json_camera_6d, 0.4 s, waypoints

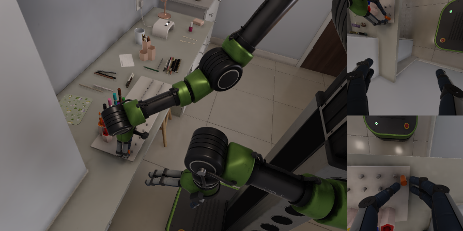R -184 134 844, -13 74 66, -19 64 -75, 19, tips 0 -19 145, 12 18 147, -12 18 147. L -1 209 592, -54 44 72, 79 57 24, 126, tips 0 75 145, 12 -74 147, -12 -74 147. Base. Camera 785, 11 -66 -75
{"right": {"position": [-0.184, 0.134, 0.844], "rotation": [0.975, 0.217, -0.057, -0.185, 0.639, -0.747], "gripper": 0.019, "thumb": [0.000, -0.019, 0.145], "index": [0.012, 0.018, 0.147], "middle": [-0.012, 0.018, 0.147]}, "left": {"position": [-0.001, 0.209, 0.592], "rotation": [0.309, -0.694, 0.651, 0.786, 0.572, 0.236], "gripper": 0.126, "thumb": [0.000, 0.075, 0.145], "index": [0.012, -0.074, 0.147], "middle": [-0.012, -0.074, 0.147]}, "base": [0.000, 0.000, 0.000]}

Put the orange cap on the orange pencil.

{"right": {"position": [-0.185, 0.140, 0.850], "rotation": [0.976, 0.213, -0.048, -0.176, 0.636, -0.751], "gripper": 0.002, "thumb": [0.000, -0.010, 0.145], "index": [0.012, 0.008, 0.147], "middle": [-0.012, 0.009, 0.147]}, "left": {"position": [-0.001, 0.209, 0.592], "rotation": [0.309, -0.693, 0.651, 0.786, 0.571, 0.236], "gripper": 0.126, "thumb": [0.000, 0.075, 0.145], "index": [0.012, -0.074, 0.147], "middle": [-0.012, -0.074, 0.147]}, "base": [0.000, 0.000, 0.000]}
